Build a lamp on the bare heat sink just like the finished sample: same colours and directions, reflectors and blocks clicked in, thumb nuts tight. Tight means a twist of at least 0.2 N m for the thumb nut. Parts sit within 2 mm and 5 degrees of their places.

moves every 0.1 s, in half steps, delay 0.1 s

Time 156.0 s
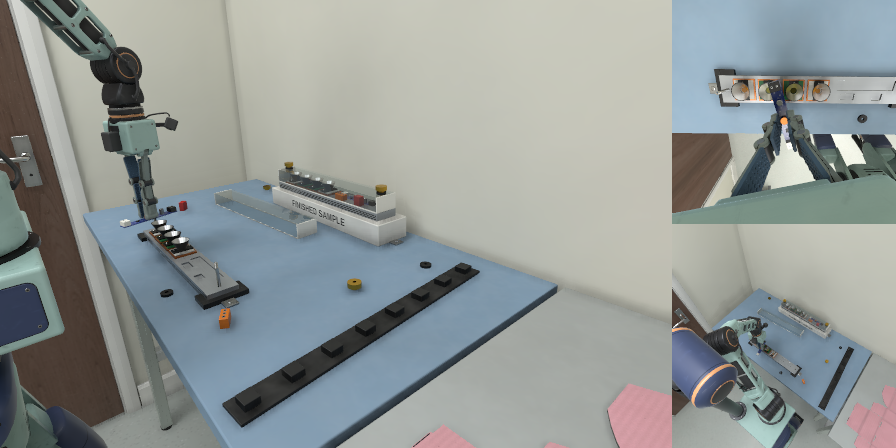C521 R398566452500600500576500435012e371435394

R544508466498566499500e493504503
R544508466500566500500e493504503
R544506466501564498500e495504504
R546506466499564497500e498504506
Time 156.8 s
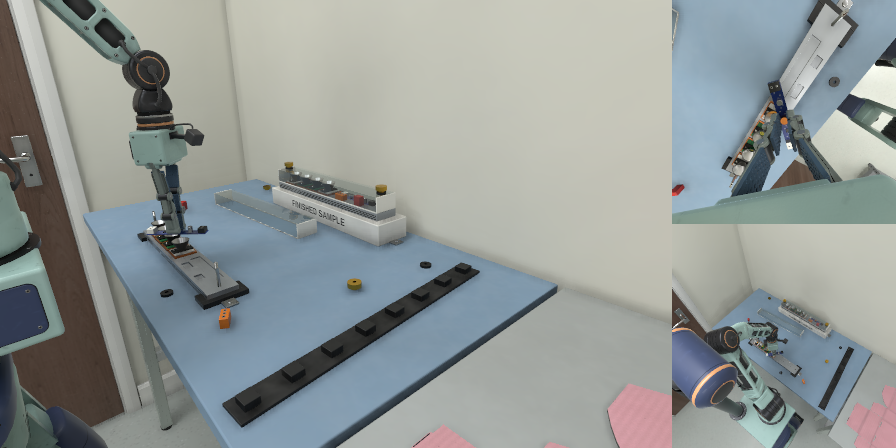C521 R419569436500600500479500402012e371436397

R542508468499564497500e502512518
R542508468501562498500e503514521
R541514467500560500500e507518526
R531530478500546500500e513524535
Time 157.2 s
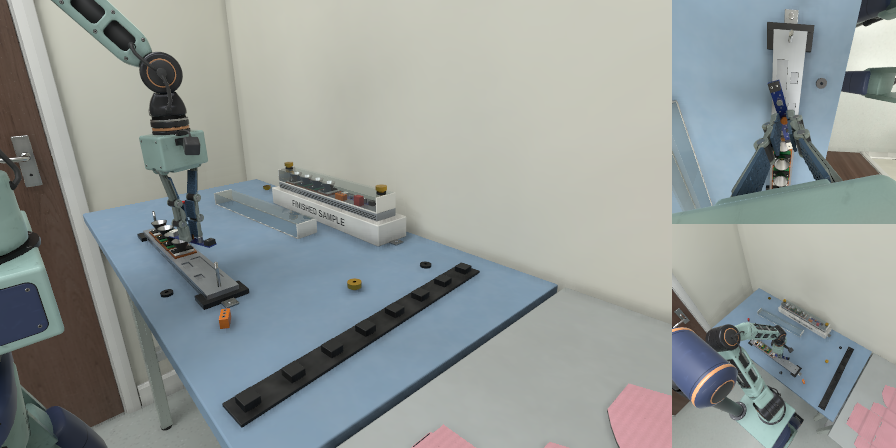C521 R428570430501600500439500420012e372438400

R520546487499530497500
R510544492499514497500
R502530497500504500500
R501516498
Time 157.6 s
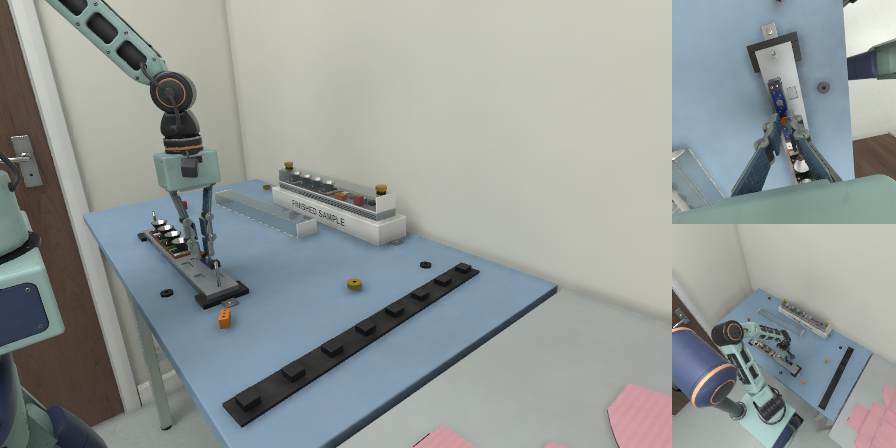C521 R433579426501600499421500438012e375444408

hold
R500502500
hold
hold
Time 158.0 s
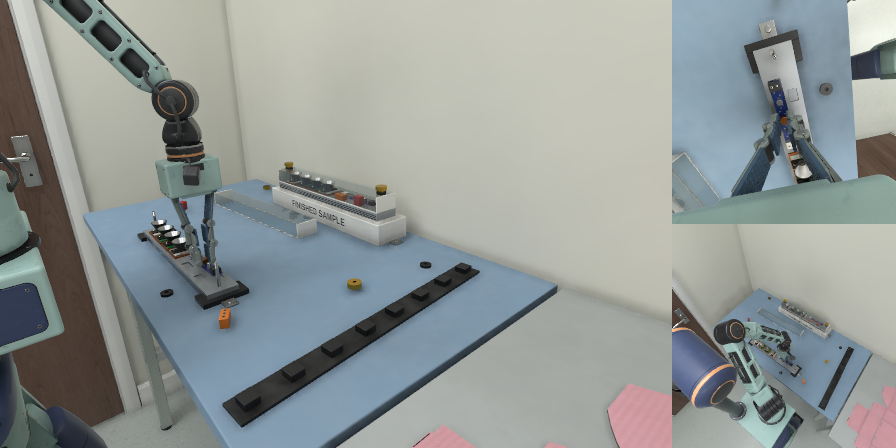C521 R433581426501600499421500439012e376445410

hold
hold
R500504500502502501500
R500508500
R502510501
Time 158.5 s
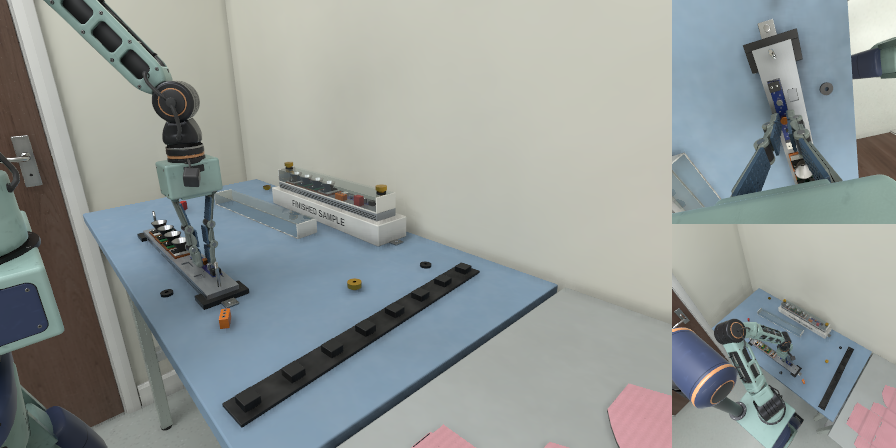C521 R433582426500600500421500439012e377445410

R502508501
R500506500
hold
hold
hold
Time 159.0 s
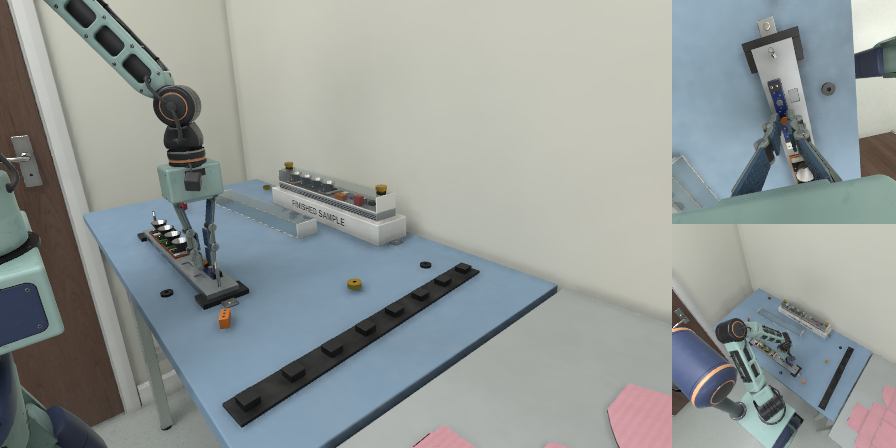C521 R433583426500600500421500439012e378446411

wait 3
R500502500500500500510
R500502500500500500508
hold
hold
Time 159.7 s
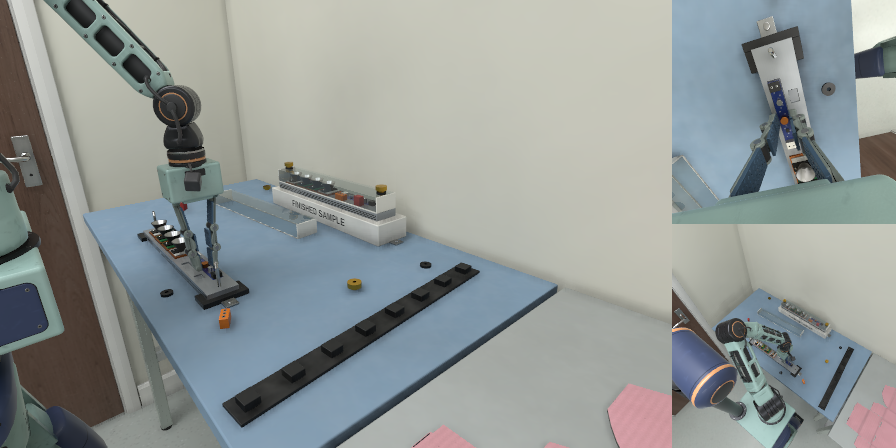C521 R433583426500600500421500439020e378446411

R500496500
R498484499
R500466500
R500448500
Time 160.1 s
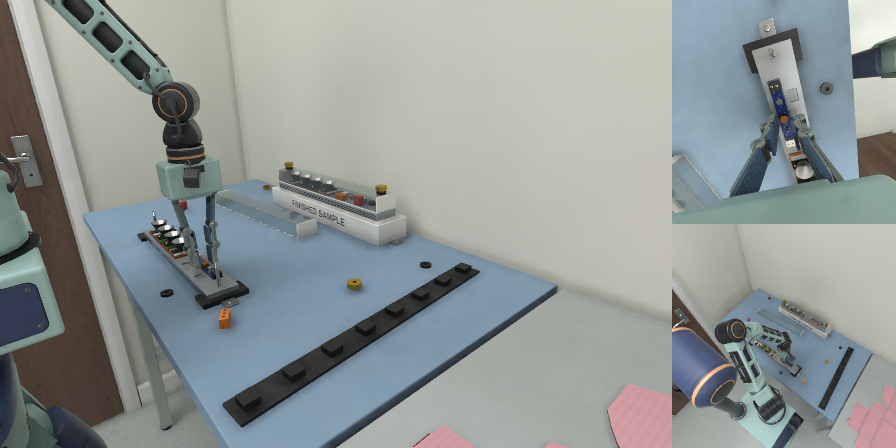C521 R433581426500600500421500439020e377445410

R500446500
R501460498e482486474
R500476500e487494487
hold
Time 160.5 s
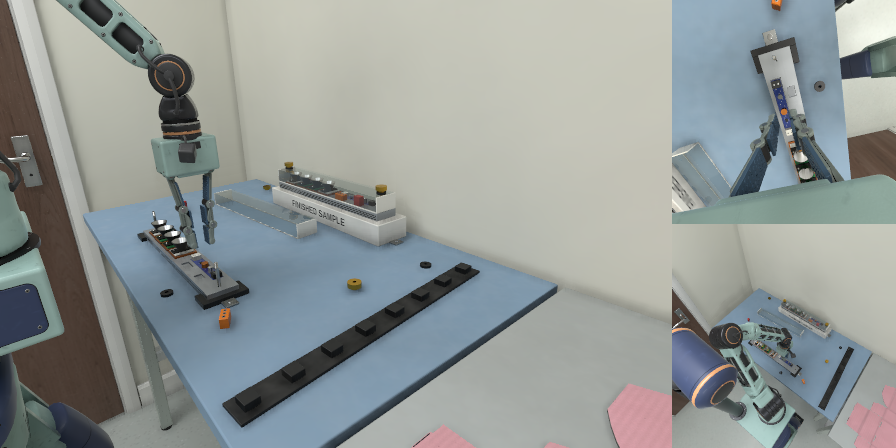C521 R433571426501600501421501439020e374440403

hold
hold
hold
B499502500
B498508498
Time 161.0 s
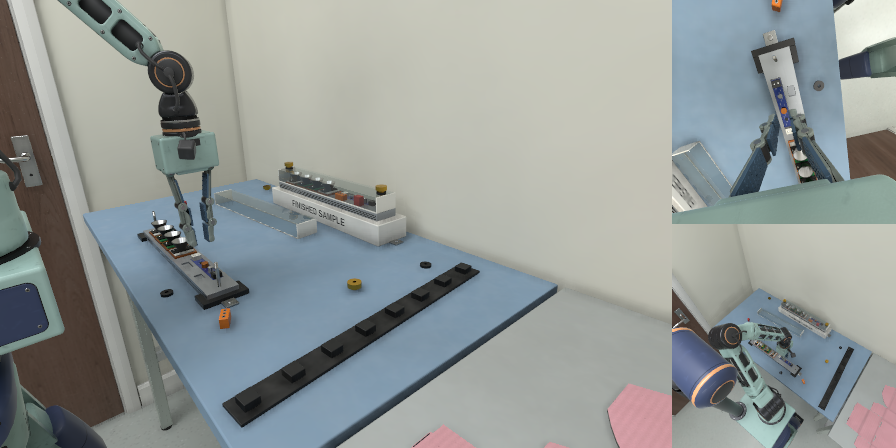C521 R433570426500600500421500439020e373439402

B496517496
B494524494
B493528494
B492529493
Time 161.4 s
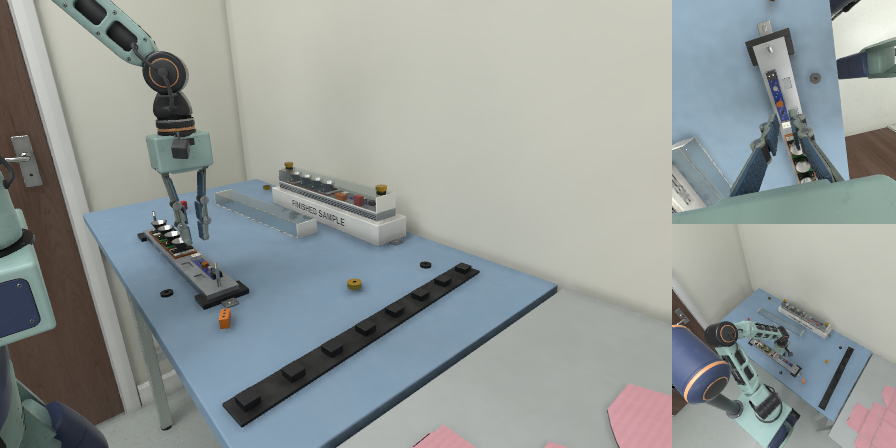C521 R429570430500600500420500440020e369439406

R500500500 B493525494
B495519496
B497512497
hold
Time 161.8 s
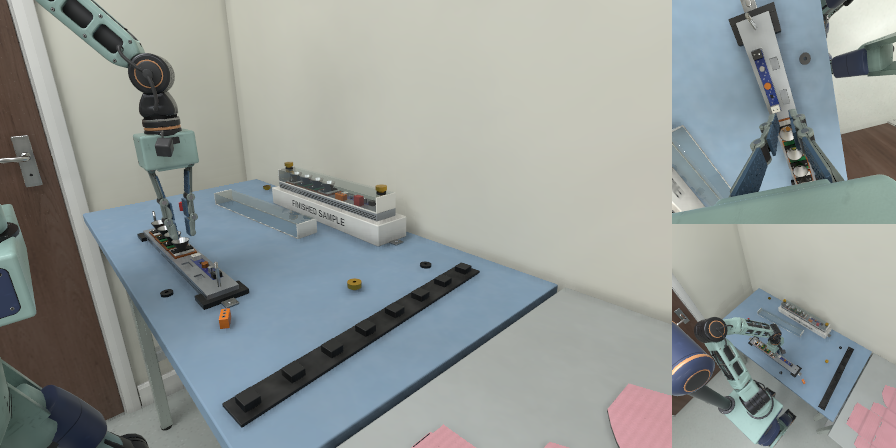C521 R421570436500600500419501441020e360439413

hold
hold
hold
hold
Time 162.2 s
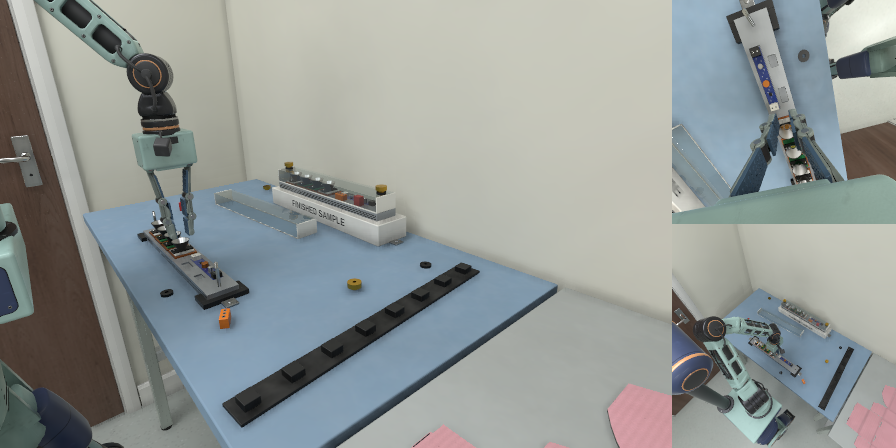C521 R420570436500600500419501442020e360439414

hold
R501486498500500500524
R504474493500496500500
R514474475500486500500
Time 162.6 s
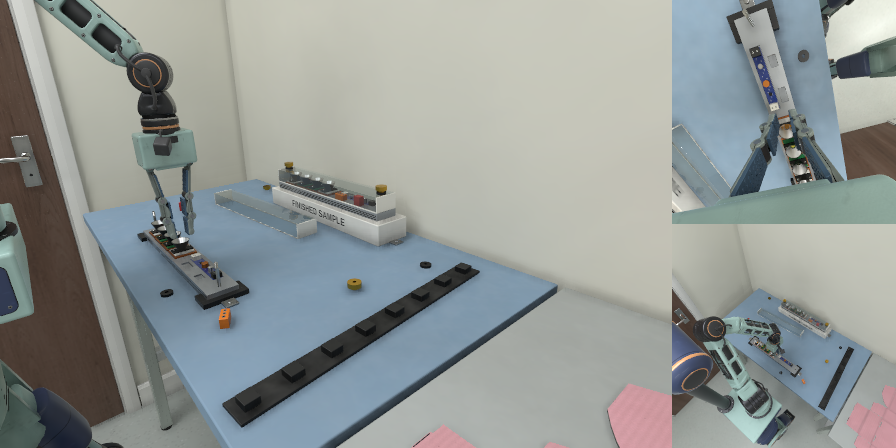C521 R420568436500600500419500441025e359438412

R528478454500472500500
R546490430500458500500
R558502411500448500500
R565508401500440500500e582474470
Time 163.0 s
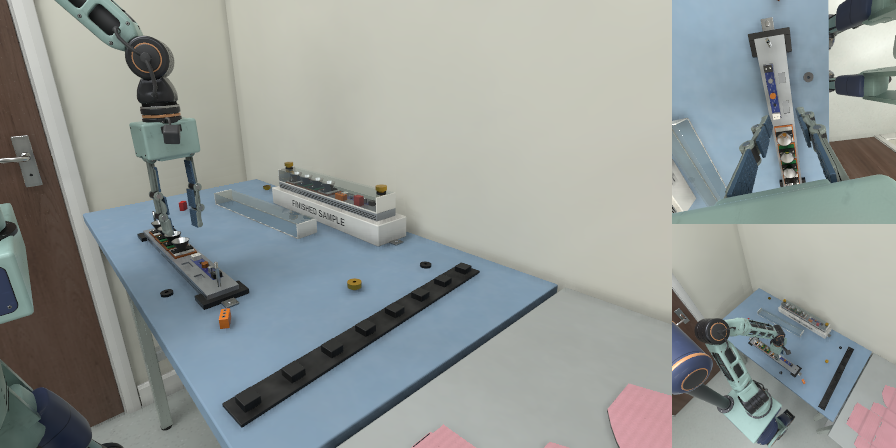C521 R426564426500600501432501427044e366432406

R567508398498438499500
R566508395498438499500
R567508398498438499500
R561512406498444499500
